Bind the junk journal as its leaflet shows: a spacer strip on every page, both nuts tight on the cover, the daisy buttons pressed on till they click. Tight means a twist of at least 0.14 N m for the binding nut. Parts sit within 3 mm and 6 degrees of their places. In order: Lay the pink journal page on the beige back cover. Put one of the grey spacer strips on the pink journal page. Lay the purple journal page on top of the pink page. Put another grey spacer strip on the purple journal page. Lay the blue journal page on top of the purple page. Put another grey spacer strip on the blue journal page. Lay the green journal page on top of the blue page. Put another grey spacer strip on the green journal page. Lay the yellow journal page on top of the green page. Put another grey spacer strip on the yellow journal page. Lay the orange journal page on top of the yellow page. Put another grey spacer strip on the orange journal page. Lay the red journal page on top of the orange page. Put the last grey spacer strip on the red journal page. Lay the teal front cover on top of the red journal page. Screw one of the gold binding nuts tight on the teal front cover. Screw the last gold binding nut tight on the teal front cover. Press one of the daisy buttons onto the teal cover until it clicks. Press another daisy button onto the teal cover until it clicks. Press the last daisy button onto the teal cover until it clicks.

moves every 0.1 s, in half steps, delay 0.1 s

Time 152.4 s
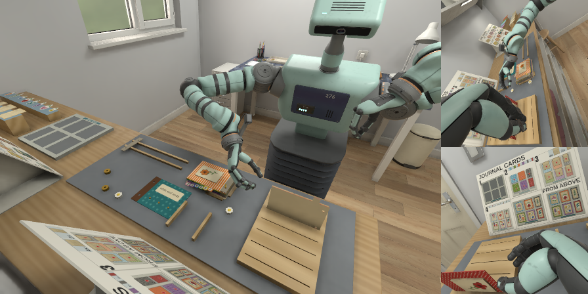C536 R528601355577544453442516420027t513520604i518559605m503560606e474577460 L594571369500600500600500506000t512466604i518458605m504459605e689519378

R520502486470484499500
R517502489477488500500
R509500493485492501500
hold
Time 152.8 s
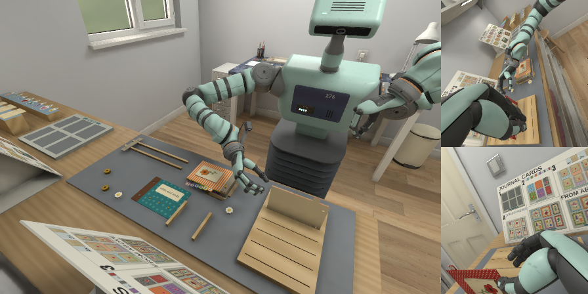C536 R532602352582535454451499413027t513520604i518559605m503560606e476586459 L594571369500600500600500506000t512466604i518458605m504459605e689519378

R502496501498500499500
hold
Rm500498499
R511500498t500504500i500496500m500494499
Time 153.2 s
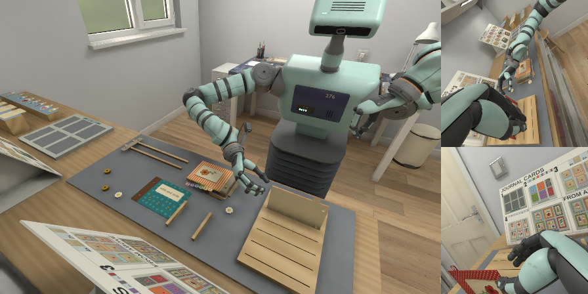C536 R532602352582534454452498413027t513520604i518559605m503560606e476587459 L594571369500600500600500506000t512466604i518458605m504459605e689519378

R523506490
R529508485503500499500t500504500i500496500
R529508485t500504500i500495500m500496500
R521506491m500496500
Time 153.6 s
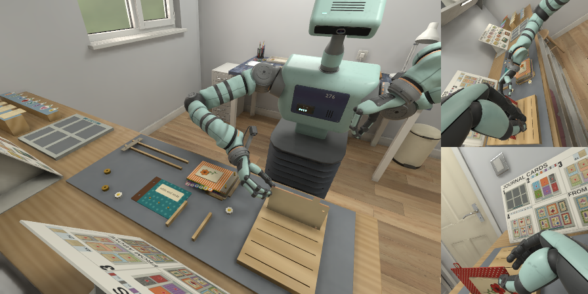C536 R536603350582534454452499412019t513523604i518556605m504554605e478591456 L594571369500600500600500506000t512466604i518458605m504459605e689519378

Rt500503500i500495500
Rt500504500i500495500m500496500
R501496503t500504500i500495500m500496500
Rt500504500i500495500m500496500
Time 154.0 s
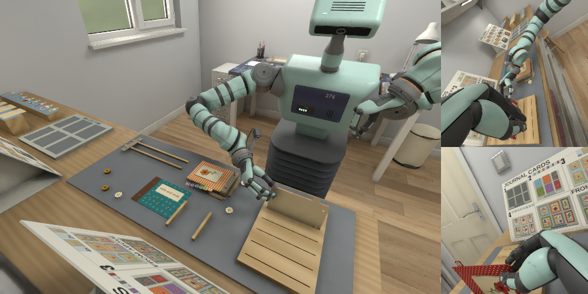C536 R539604348582534454452499413009t513528604i518550605m504549605e480593454 L594571369500600500600500506000t512466604i518458605m504459605e689519378

Rt500504500i500495500m500496500
Rt500504500i500495500m500496500
Rt500504500i500495500m500496500
Rt500504500m500496500
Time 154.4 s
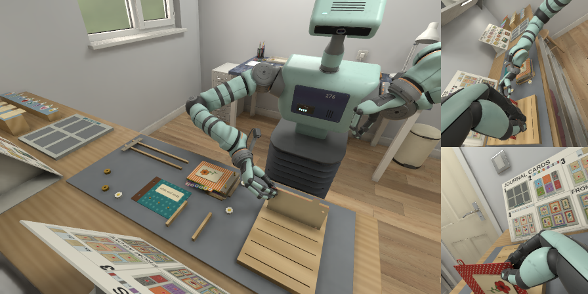C536 R539604348582534454452499413000t513532604i518544606m504545605e480593454 L594571369500600500600500506000t512466604i518458605m504459605e689519378

Rt500503499m500500499
R501484503t501517493i498489495m500496497
R501466503t504529484i498481489m501492494
R488450508503500499500t505533480i498477486m501489494
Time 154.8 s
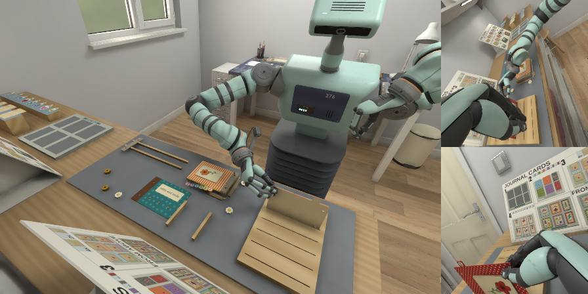C536 R539602348582534454452499413000t513534604i517542605m503544604e479592454 L594571369500600500600500506000t512466604i518458605m504459605e689519378

R468442518505502498500
R444450530510502495500i498476486m500489494
R423464539515500495500
R411472543517502494500
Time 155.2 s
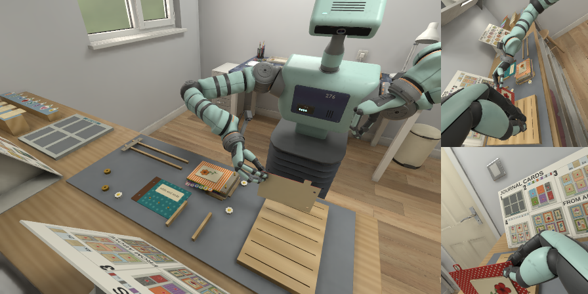C536 R530592353583535456451506413000t513535604i518542605m504543604e475579458 L594571369500600500600500506000t512466604i518458605m504459605e689519378

R405474543520504493500
R414480540525504490500
R433488537528504487500
R447498531533504487500
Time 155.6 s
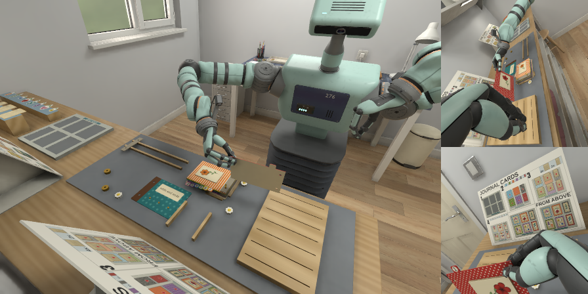C536 R510588362584536459449523417000t513535604i518542605m506543604e473563471 L594571369500600500600500506000t512466604i518458605m504459605e689519378

R457502529535504487500
R460504526535504487500
R463504524533504487500
R463506524533504487500
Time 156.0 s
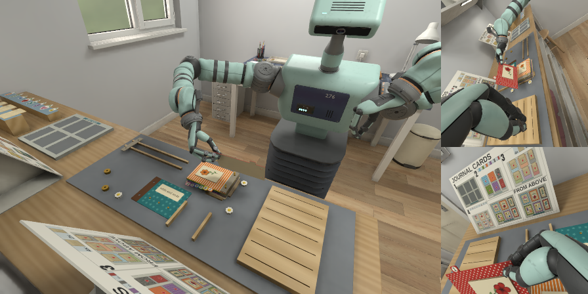C536 R500589368586537465450548428000t513535604i518542605m506543604e473560475 L594571369500600500600500506000t512466604i518458605m504459605e689519378

R463506524535506487500
R463506524534506489500
R463506524534504489500
R466506523533504487500
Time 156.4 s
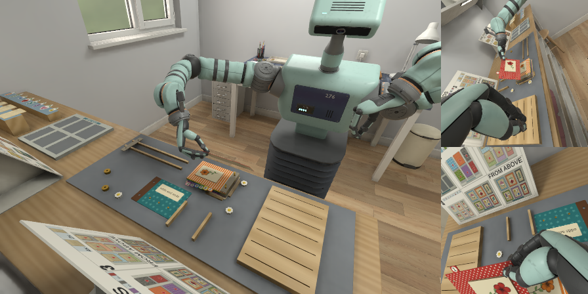C536 R492591373589536471454570445000t513535604i518542605m506543604e473558474 L594571369500600500600500506000t512466604i518458605m504459605e689519378

R468510522533506487500
R470516518535504487500t505531481i497477486m499488493
R475522516535504487500
R482526513532504489500
